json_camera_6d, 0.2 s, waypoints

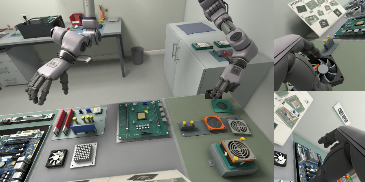R -310 18 522, -25 91 34, -32 25 -92, 96, tips 15 -12 123, 26 105 124, 5 106 125, -16 106 122, -40 102 103. L 362 7 645, -25 80 54, 53 -35 77, 61, tips 15 -9 124, 24 -85 125, 5 -85 125, -12 -43 55, -28 -40 51. Base. Camera 536, -7 -75 -65
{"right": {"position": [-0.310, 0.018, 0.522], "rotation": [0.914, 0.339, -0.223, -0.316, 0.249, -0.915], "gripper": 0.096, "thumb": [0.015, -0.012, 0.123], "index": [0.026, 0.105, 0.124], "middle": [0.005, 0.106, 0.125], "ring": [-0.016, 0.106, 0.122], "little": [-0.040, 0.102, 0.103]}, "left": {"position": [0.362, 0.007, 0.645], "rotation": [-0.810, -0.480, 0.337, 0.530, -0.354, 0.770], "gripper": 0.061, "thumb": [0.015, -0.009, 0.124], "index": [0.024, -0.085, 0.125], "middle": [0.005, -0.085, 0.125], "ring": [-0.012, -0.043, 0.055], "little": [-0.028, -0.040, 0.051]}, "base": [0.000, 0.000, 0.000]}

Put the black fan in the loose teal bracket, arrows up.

{"right": {"position": [-0.310, 0.018, 0.522], "rotation": [0.914, 0.339, -0.223, -0.316, 0.249, -0.915], "gripper": 0.096, "thumb": [0.015, -0.012, 0.123], "index": [0.026, 0.105, 0.124], "middle": [0.005, 0.106, 0.125], "ring": [-0.016, 0.106, 0.122], "little": [-0.040, 0.102, 0.103]}, "left": {"position": [0.378, 0.009, 0.641], "rotation": [-0.852, -0.494, 0.170, 0.418, -0.448, 0.791], "gripper": 0.046, "thumb": [0.016, -0.028, 0.122], "index": [0.023, -0.075, 0.124], "middle": [0.005, -0.075, 0.124], "ring": [-0.012, -0.043, 0.055], "little": [-0.028, -0.040, 0.050]}, "base": [0.000, 0.000, 0.000]}
